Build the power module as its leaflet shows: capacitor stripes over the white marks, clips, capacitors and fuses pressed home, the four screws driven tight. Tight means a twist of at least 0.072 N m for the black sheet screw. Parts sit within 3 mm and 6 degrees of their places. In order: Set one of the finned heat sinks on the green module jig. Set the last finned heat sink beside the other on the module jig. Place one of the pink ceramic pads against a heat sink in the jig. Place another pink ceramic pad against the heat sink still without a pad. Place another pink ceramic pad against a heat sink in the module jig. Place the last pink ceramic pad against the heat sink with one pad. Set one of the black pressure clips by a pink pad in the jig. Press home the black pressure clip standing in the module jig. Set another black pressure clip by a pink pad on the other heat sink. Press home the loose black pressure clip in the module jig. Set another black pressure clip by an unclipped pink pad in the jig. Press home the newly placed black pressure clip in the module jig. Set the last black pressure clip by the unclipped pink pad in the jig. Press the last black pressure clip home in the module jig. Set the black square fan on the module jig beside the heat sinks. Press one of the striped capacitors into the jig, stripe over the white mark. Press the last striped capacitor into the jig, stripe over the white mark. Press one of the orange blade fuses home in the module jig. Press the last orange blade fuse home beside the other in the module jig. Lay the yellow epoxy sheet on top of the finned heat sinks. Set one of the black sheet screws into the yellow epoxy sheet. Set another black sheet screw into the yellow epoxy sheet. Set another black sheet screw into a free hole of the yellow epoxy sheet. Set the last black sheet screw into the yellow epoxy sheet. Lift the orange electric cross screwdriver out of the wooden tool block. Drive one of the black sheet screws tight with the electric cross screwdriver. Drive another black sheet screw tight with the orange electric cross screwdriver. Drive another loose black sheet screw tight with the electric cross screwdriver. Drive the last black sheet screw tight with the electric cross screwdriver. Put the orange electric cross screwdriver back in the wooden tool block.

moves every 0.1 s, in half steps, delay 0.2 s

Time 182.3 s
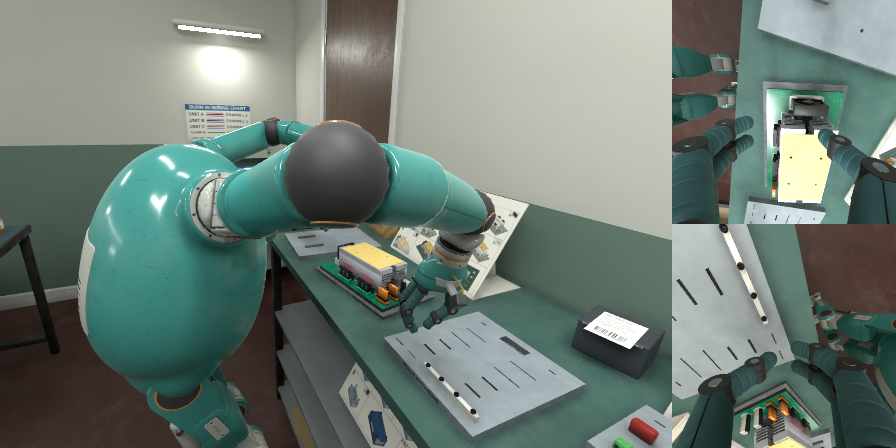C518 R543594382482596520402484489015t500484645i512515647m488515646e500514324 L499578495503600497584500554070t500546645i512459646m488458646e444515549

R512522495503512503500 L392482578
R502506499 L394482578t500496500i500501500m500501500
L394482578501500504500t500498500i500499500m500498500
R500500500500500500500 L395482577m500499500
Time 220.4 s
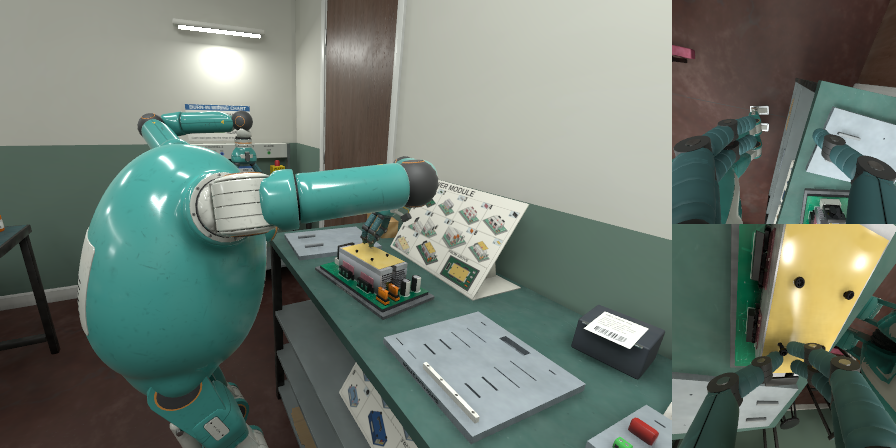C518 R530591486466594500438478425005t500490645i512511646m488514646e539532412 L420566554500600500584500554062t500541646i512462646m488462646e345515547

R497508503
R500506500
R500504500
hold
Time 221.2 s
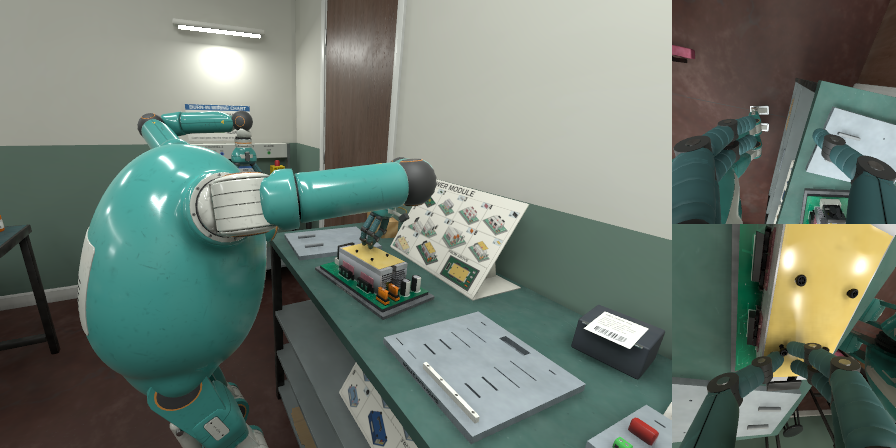C518 R530593487469595498436478426005t500491645i512511646m488514646e539531413 L420566554500600500584500554062t500541646i512462646m488462646e345515547

Rt500499500i500501500m500501500
Rt500497500i500503500m500503500
Rt500496500i500503500
Rm500499500
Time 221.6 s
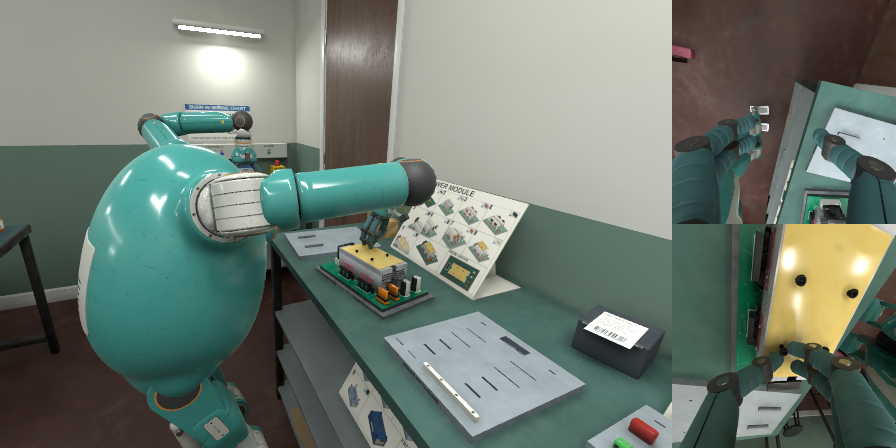C518 R530593487469595498436478426005t500491644i512512646m488515646e539531413 L420566554500600500584500554062t500541646i512462646m488462646e345515547

hold
R500500500t500497501i500501500
R500496500
R500478500t500497501
R500462500t500497501
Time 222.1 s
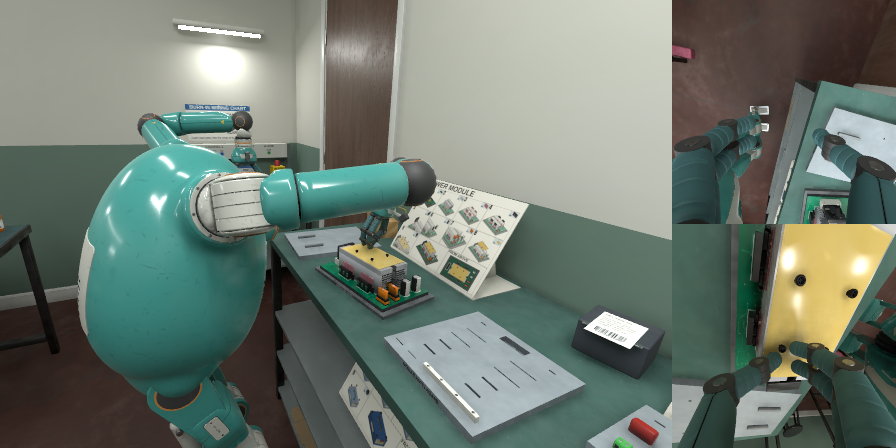C518 R530593486469595498436478426008t500489644i512514646m488515646e539531413 L420566554500600500584500554062t500541646i512462646m488462646e345515547

R500454500
R501458498m500501500
R500474500t500498500
hold
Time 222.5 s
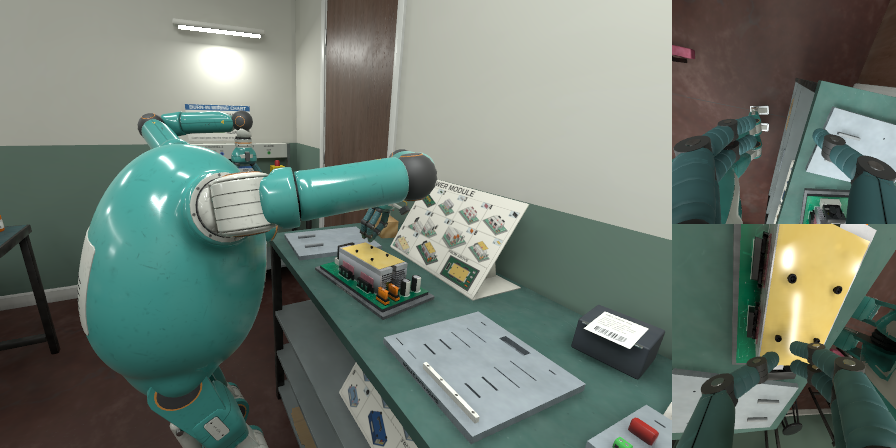C518 R530586486469595498436478426012t500486645i512514646m488514646e538528413 L420566554500600500584500554062t500541646i512462646m488462646e345515547

hold
hold
B500500499
B500500492
B500500479
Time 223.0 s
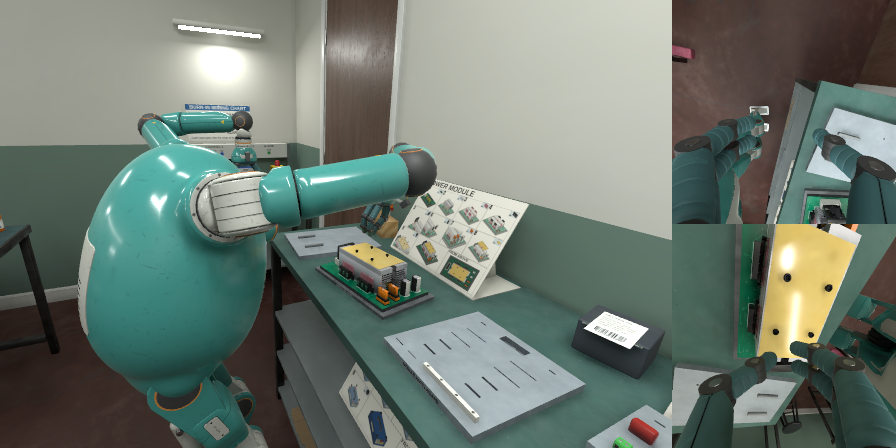C518 R530583486469595498436478426014t500484645i512514646m488515646e538526413 L420566554500600500584500554062t500541646i512462646m488462646e345515547

B500500465
B500500452
B501499442
B501499435
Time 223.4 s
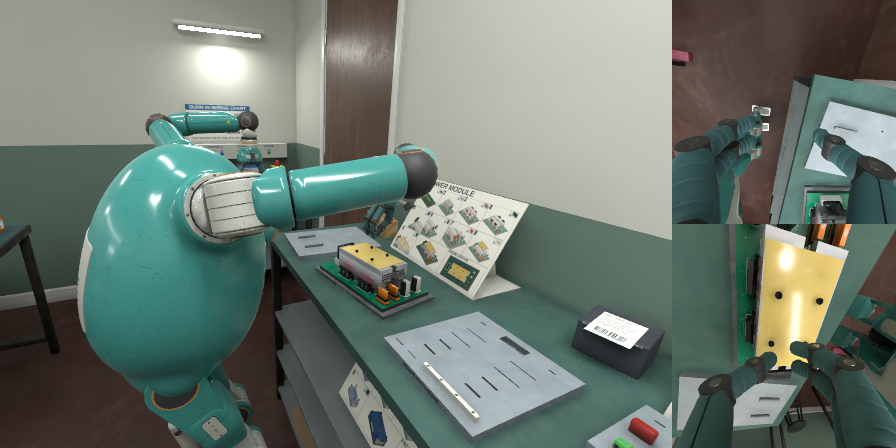C518 R533583480469595500432478430014t500484645i512514646m488515646e537526406 L427566554500600500587500549062t500541646i512462646m488462646e352515551

B501500430
B500500429
B500499430
B500499436
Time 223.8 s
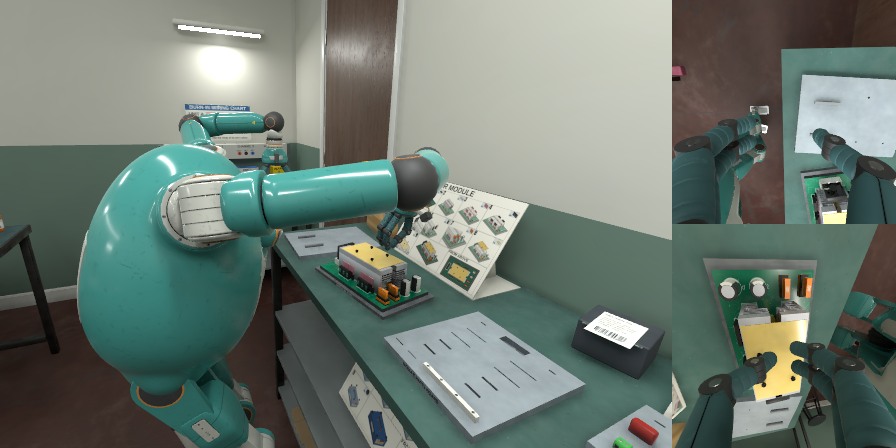C518 R540583457470595506420478445014t500484645i512514646m488515646e530527384 L451566550500600500595500531062t500541646i512462646m488462646e377515562

B501500444
B501500455
R500500502 B500500468
B500500483
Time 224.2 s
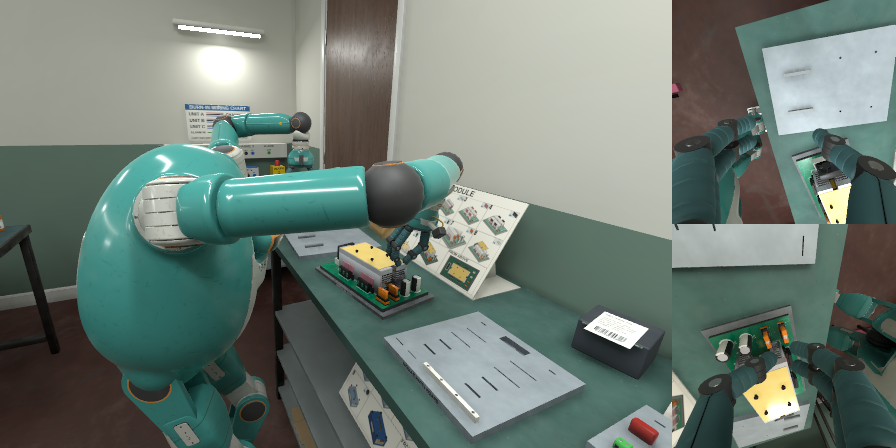C518 R543583432472595512410478462014t500484645i512514646m488515646e518527363 L474566541500600500599500512062t500541646i512462646m488462646e404515568

hold
hold
hold
hold
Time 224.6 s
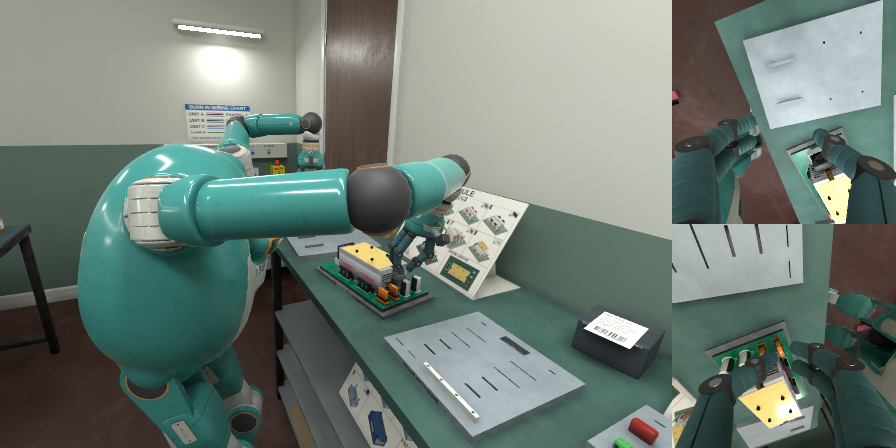C518 R543583424473595514408478467014t500484645i512514646m488515646e513527357 L480566538500600500600500505062t500541646i512462646m488462646e412515568

hold
E506497
E528488
E560475
E592462
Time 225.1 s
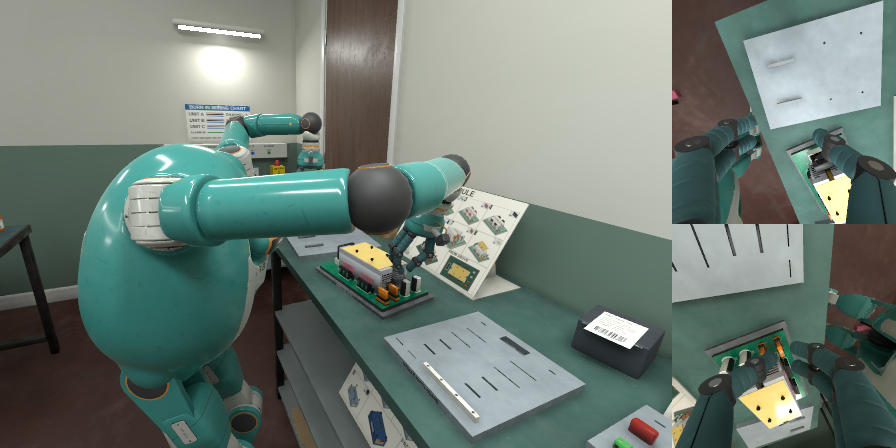C518 R543583424472595514408478467014t500484645i512514646m488515646e513527357 L480566538500600500600500506062t500541646i512462646m488462646e412515568

E614452
E621449
E610454
E583465
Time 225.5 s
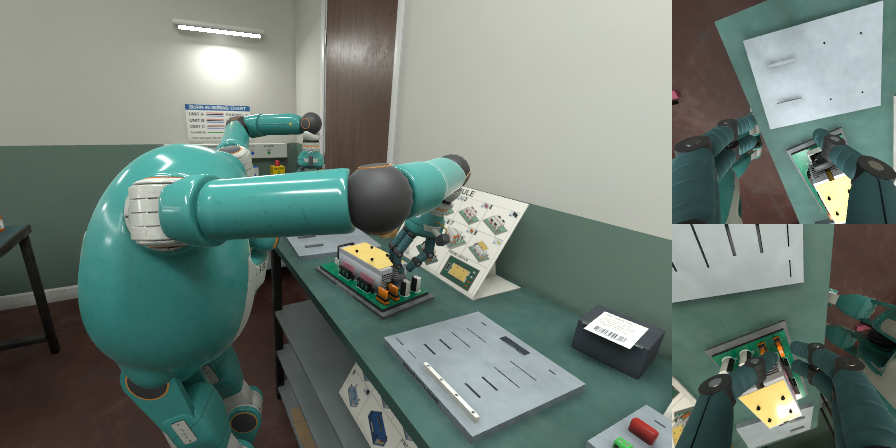C518 R543583424472595514408478467014t500484645i512514646m488515646e513527357 L480566538500600500600500506062t500541646i512462646m488462646e412515568

E548480
hold
hold
hold
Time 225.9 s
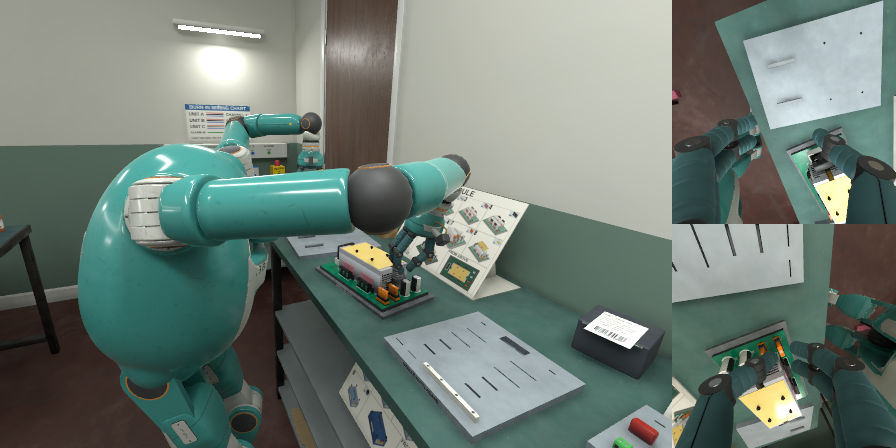C518 R543583424472595514408478467014t500484645i512514646m488515646e513527357 L480566538500600500600500506062t500541646i512462646m488462646e412515568

hold
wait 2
R490496482498500499500 L519498512498488496500
R479492461498500496500 L538494526495474492500
R468488441499500494500 L557492537494462491500
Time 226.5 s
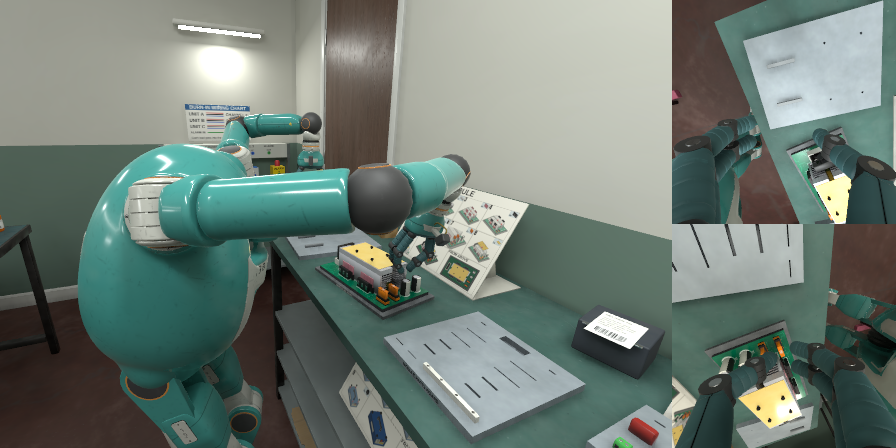C518 R543583424472595514408478467014t500484645i512514646m488515646e513527357 L480566538500600500600500506062t500541646i512462646m488462646e412515568

R457486424497500493500 L574490548491452488500
R449484408495500492500 L590488560489442484500
R443480397495500492500 L600486566490434482500
R441478393494500491500 L604486568490430482500
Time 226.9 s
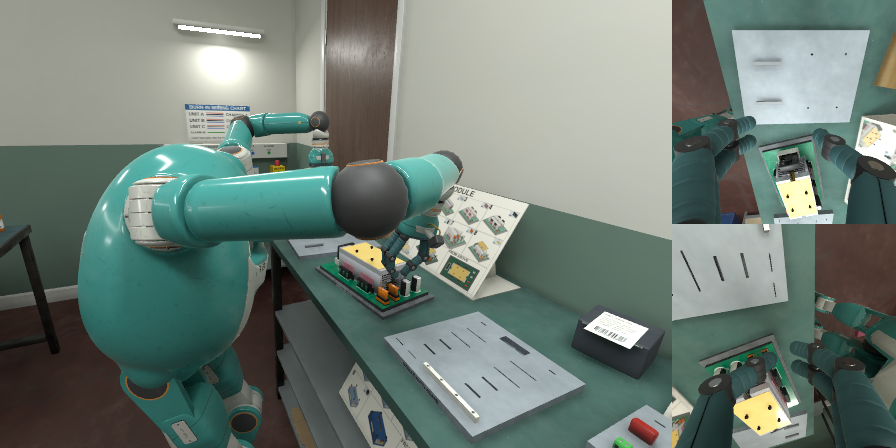C518 R537581415476596512407481468014t500484645i512514646m488515646e508523343 L490564544506600496596496528062t500541646i512462646m488461646e417514569

R439480392495500490500 L604486568488430481500
R439480392495500492500 L605486567489430479500
R441478393495500492500 L606484568489430479500
R441478393494500491500 L606484568489430479500
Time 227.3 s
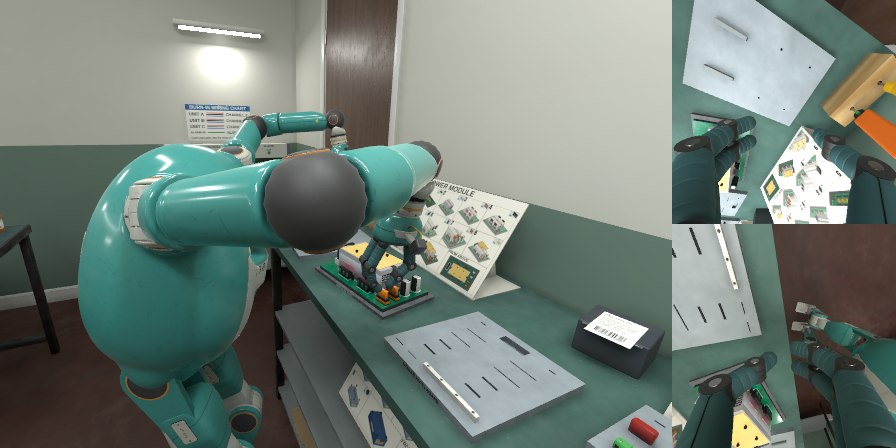C518 R523576389485598509406488469014t500484645i512514646m488515646e492519321 L516561560523597493564490576062t500541646i512462646m488461646e428514570

R441480393494498491500 L603486566488430481500e568500488
R441480393494498491500 L594488560490436482500
R442480396494500491500 L584486551493446484500
R448482405495500492500 L566494541494456487500
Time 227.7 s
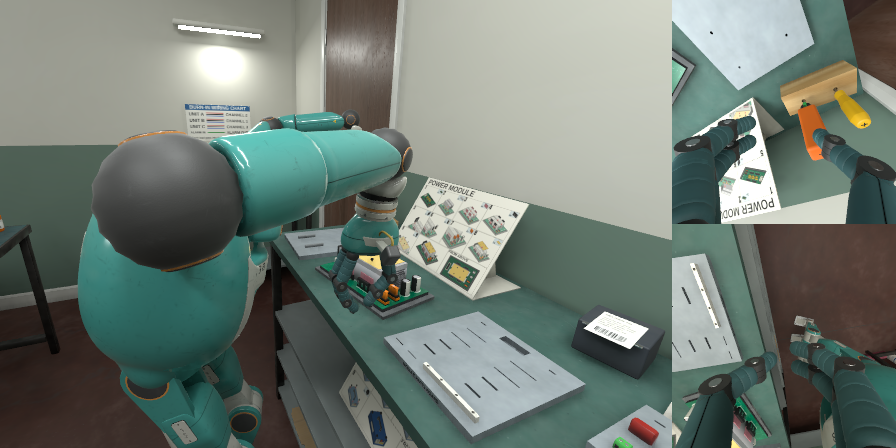C518 R510571365492600505405494469014t500484645i512514646m488515646e467515304 L539558575538592500515494599062t500541646i512461646m488461646e443515568

R456484419497500493500 L549500530496466491500
R466488437496500495500e419502495 L532516520499482494500
R475492457497500498500 L517528510500494496500
R488494478498500499500 L507522504501498498500
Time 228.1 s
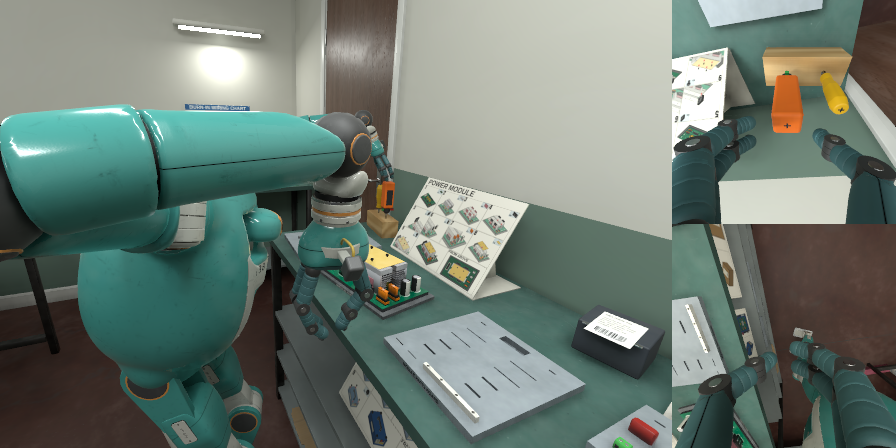C518 R498567344499600502405499469014t500484645i512514646m488515646e439512298 L555556585545589509480500598062t500541646i512461646m488461646e456516565

R495498492
hold
hold
hold
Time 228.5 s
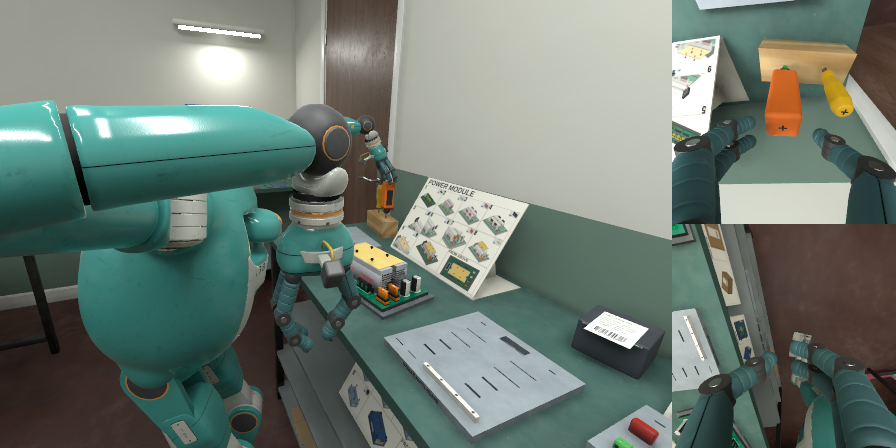C518 R495566338500600500405500469014t500484645i512514646m488515646e431513298 L557560586546588511477500597062t500541646i512461646m488461646e457517565

hold
L500522500t500499500i500501500m500501500
L500546500t500492499i500506500m500506500
L500564500t500497500i500503500m500503500
L501568498498500499500t500493499i500506499m500506499
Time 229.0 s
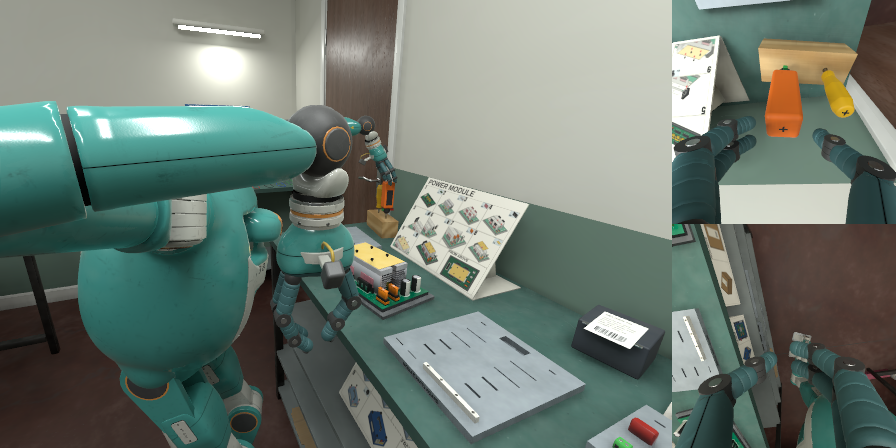C518 R495566338500600500405500469014t500484645i512514646m488515646e432513298 L557560586546588511477500597062t500541646i512462646m488461646e457518565

L501562498t500500501i500501500m500501500
L501550498
L500536500i500498501m500498501
L500524500t500501500
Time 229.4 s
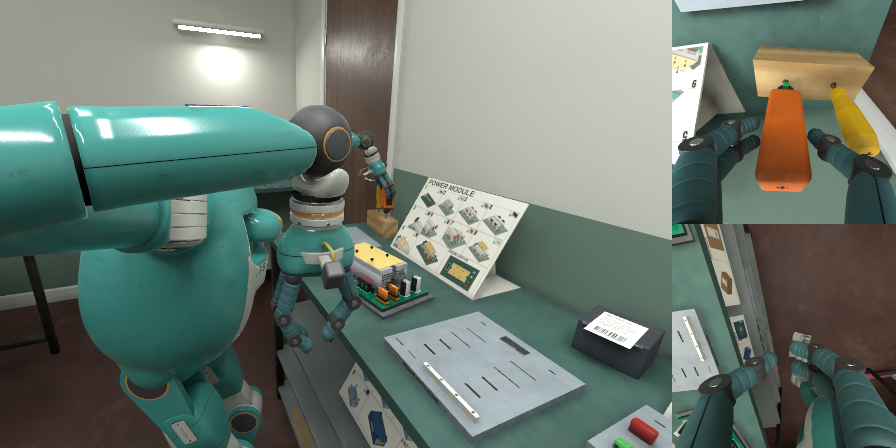C518 R495566338500600500405500469014t500484645i512514646m488515646e432513298 L557576586546588510477501597051t500534645i512467646m488467646e457522566

L500512500
hold
hold
Lt500495500i500505500m500505500
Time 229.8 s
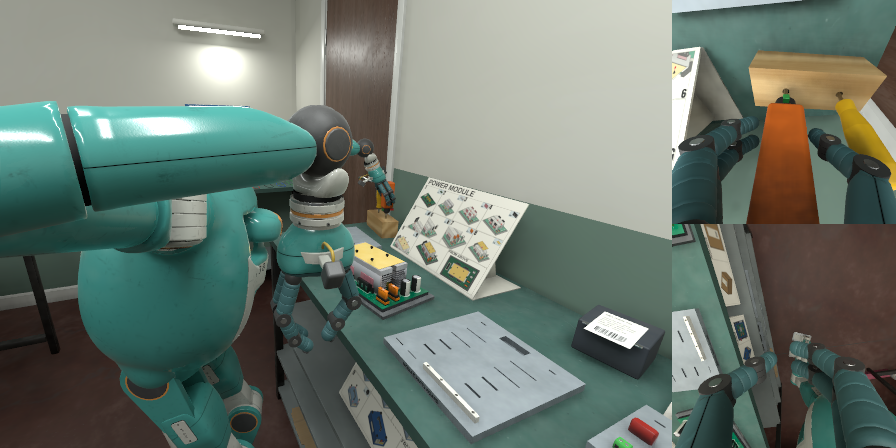C518 R495566338500600500405500469014t500484645i512514646m488515646e432513298 L557581586546588510477501597055t500536646i512465647m488465647e457523566

hold
Lt500495500i500505500m500505500
Lt500494500i500506500m500506500
Lt500494500i500506500m500506500
Lt500494500i500506500m500506500
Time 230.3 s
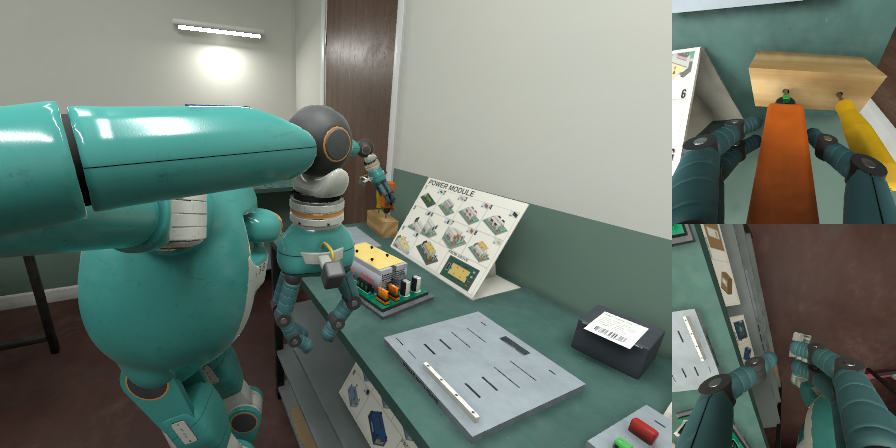C518 R495566338500600500405500469014t500484645i512514646m488515646e432513298 L557581586546588510477501597046t500532646i512469647m488469647e457523566

Lt500499500i500501500m500501500
Lt500488496i500509497m500509497
Lt500476491i500518494m500518494
Lt500468486i500525491m500525491
L500496500
L500478500
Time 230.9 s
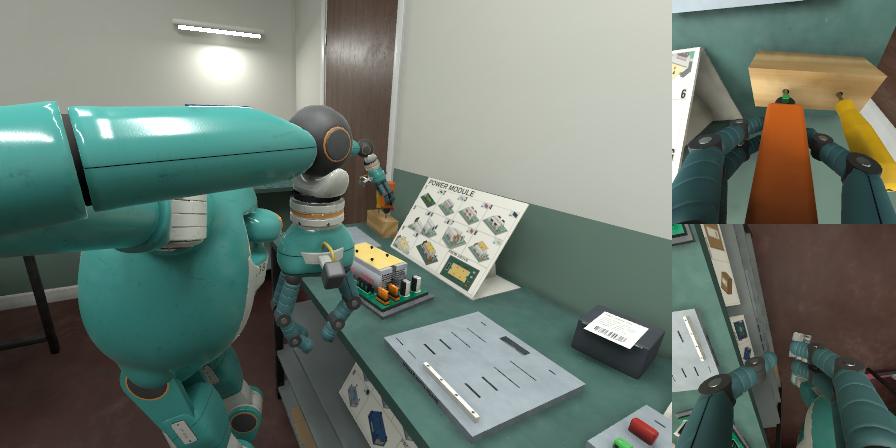C518 R495566338500600500405500469014t500484645i512514646m488515646e432513298 L557582586546588510477501597036t500527645i512474647m488473647e457523566

L500452500i500525491m500525491
L501424498
L500406500e505470491
L501392498e506466487
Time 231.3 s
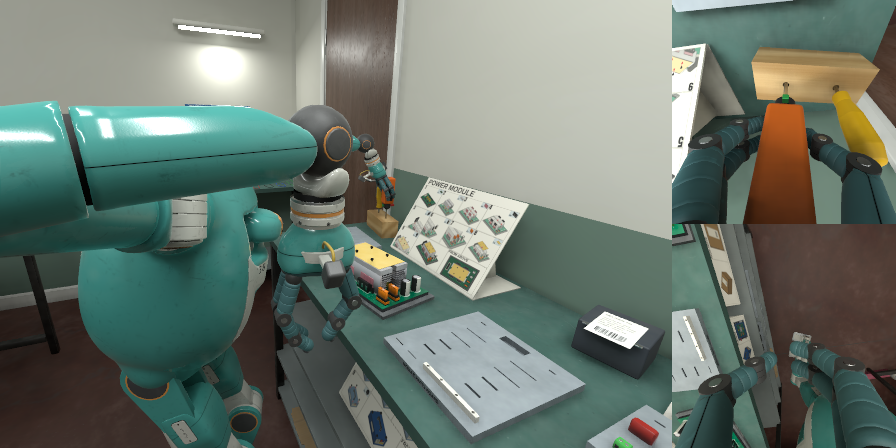C518 R495566338500600500405500469014t500484645i512514646m488515646e432513298 L557575586546588510477501597036t500526645i512474646m488474646e457522566

L499390494
L495408481500504500500
R500500500 L491436461500508500500
L485462437500518500500
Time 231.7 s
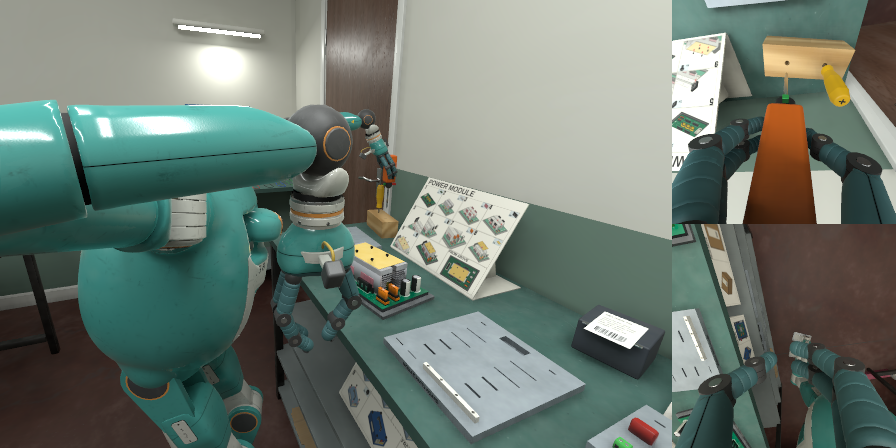C518 R495566338500600500405500469014t500484645i512514646m488515646e432513298 L557552585546588510478501597036t500526645i512474646m488474646e458516564

L479484416500528500500
L473498399500538500500
L470506385500542500500
L468508380500544500500
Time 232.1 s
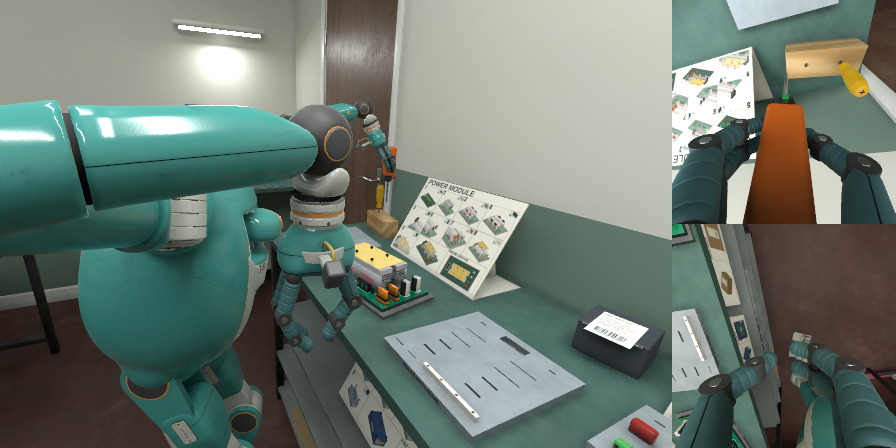C518 R495566338500600500405500469014t500484645i512514646m488515646e432513298 L553545569547588502494500600036t500526645i512474646m488474646e454513564

L469508378497544501500
L469508378497544501500
L469508378500544500500e499494497
L469508378500546500500e508492495
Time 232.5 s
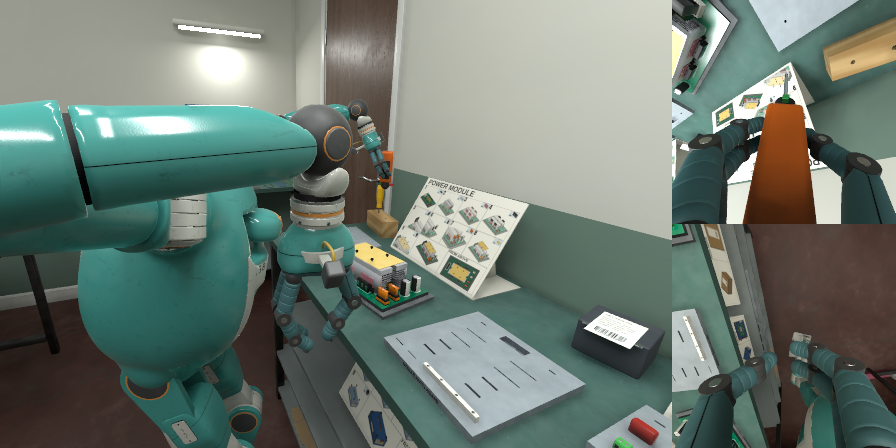C518 R495566338500600500405500469014t500484645i512514646m488515646e432513298 L546547543546588487527500596036t500526645i512474646m488474646e448513566

L469508378497546501500e516494493
L469508378498544499500
L470508381500542500500
L474506390500540500500
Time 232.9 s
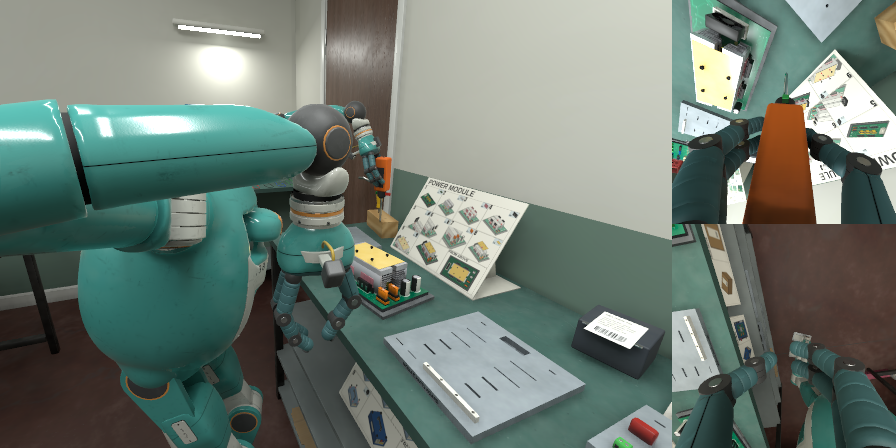C518 R495566338500600500405500469014t500484645i512514646m488515646e432513298 L540549518540588474555499584036t500526645i512474646m488474646e450512565

L478506402500536500500
L480508422499528502500
L483510443497520501500
L490520466498512499500e513500494
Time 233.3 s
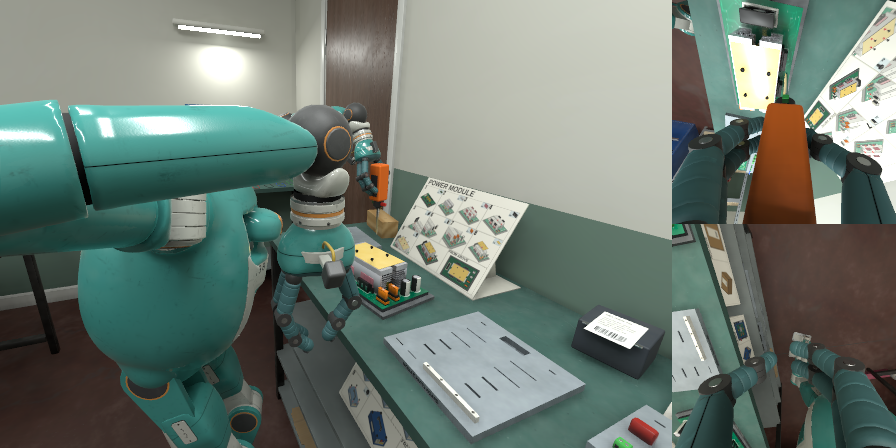C518 R495566338500600500405500469014t500484645i512514646m488515646e432513298 L533551492530588464579499561036t500526645i512474646m488474646e458511562

L494530482e507502497
L498520492500502500500e503502499
hold
hold
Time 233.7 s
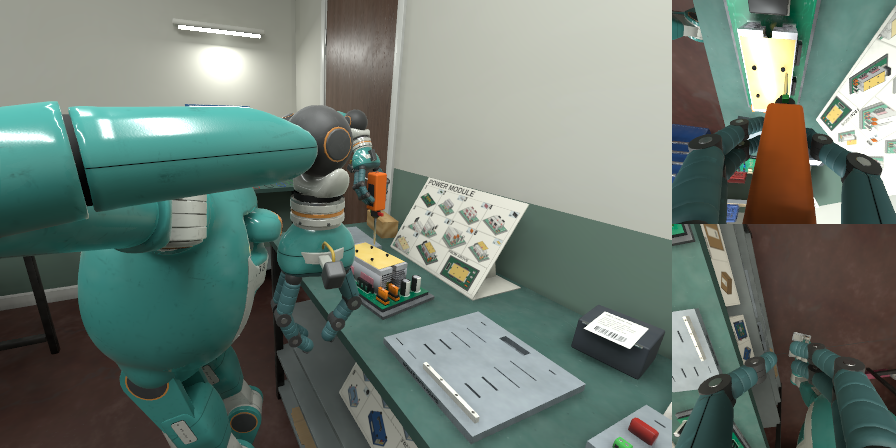C518 R495566338500600500405500469014t500484645i512514646m488515646e432513298 L531556485527588461583499556036t500526645i512474646m488474646e462512561

hold
L497502501493498500500
L493506500488498497500
L494508501490500496500
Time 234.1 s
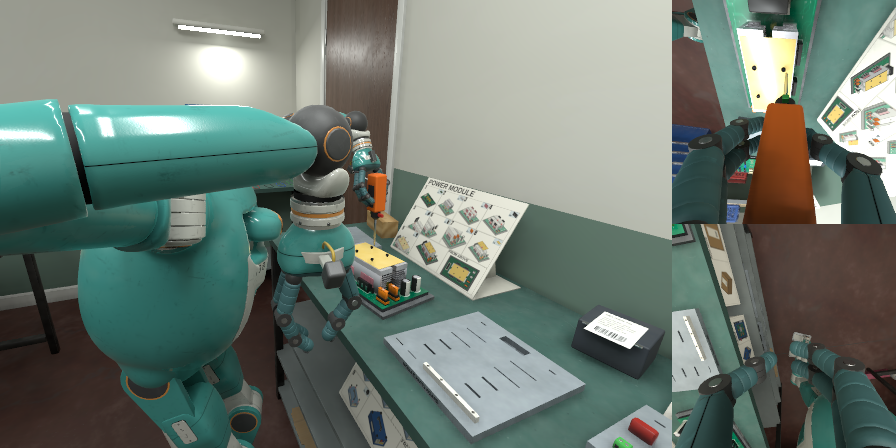C518 R495566338500600500405500469014t500484645i512514646m488515646e432513298 L531557484527588460583499555036t500526645i512474646m488474646e462512561

L497508501
L501510498
L500512500
L499510502
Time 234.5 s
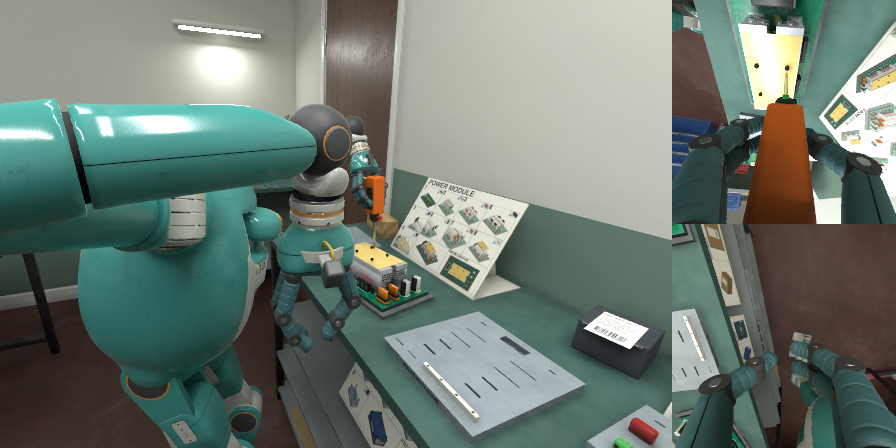C518 R495566338500600500405500469014t500484645i512514646m488515646e432513298 L530559484528585455583501556036t500526645i512474646m488474646e459513562

L499512502
L500514500
hold
hold
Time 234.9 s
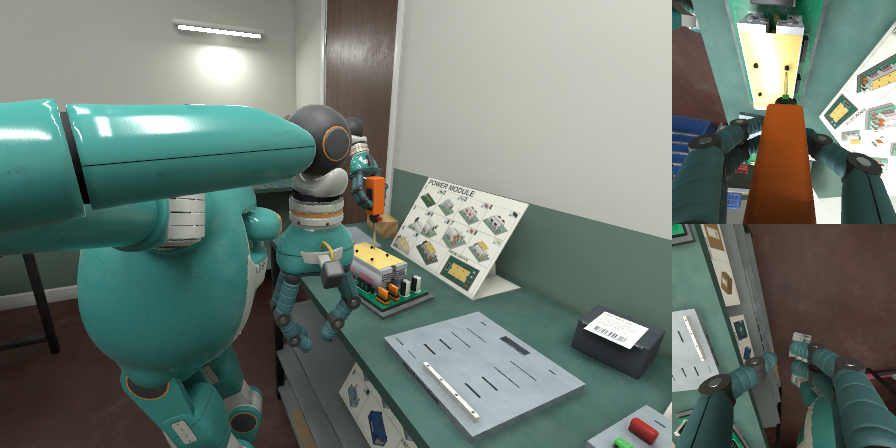C518 R495566338500600500405500469014t500484645i512514646m488515646e432513298 L530559484529584455583501556036t500526645i512474646m488474646e459514563

L499514502
hold
hold
hold
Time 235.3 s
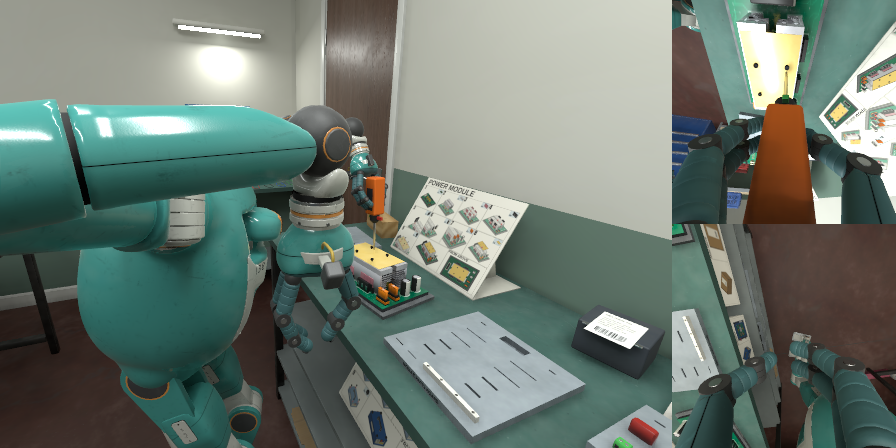C518 R495566338500600500405500469014t500484645i512514646m488515646e432513298 L530559484529584455583501556036t500526645i512474646m488474646e459514563

hold
hold
hold
L500516500
